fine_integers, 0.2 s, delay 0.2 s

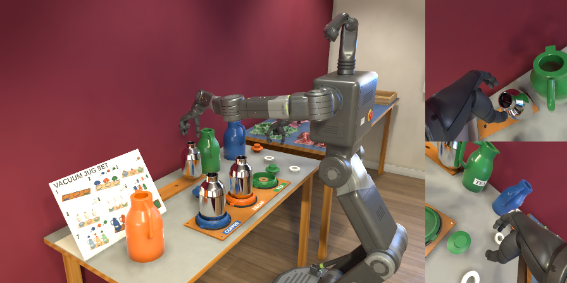R 400 -261 163, 0 0 -100, 100 0 0, 55, tips 15 12 124, 24 82 125, 6 82 126, -10 40 66, -21 39 59. L 700 87 253, -1 0 -100, -100 1 1, 68, tips 15 -5 124, 24 -88 125, 6 -88 126, -10 -40 66, -21 -39 60. Base. Camera -417 1425 811, 56 -76 -33, -81 -59 -2
40030,-26137,16302,22179,22235,-51,5537,1497,1167,12447,2366,8163,12518,608,8244,12566,-952,4024,6572,-2146,3871,5923,69990,8691,25329,22086,-22212,-94,6751,1483,-528,12442,2375,-8752,12531,636,-8806,12551,-977,-4015,6593,-2092,-3886,5967,0,0,0

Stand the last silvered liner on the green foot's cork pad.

40027,-26090,16348,22171,22227,-52,5558,1509,1107,12446,2364,8180,12519,610,8225,12562,-956,4024,6575,-2128,3872,5935,70219,8793,25230,22221,-22211,51,6730,1489,-534,12444,2372,-8768,12530,590,-8749,12551,-984,-4034,6598,-2059,-3882,5963,-3,11,2
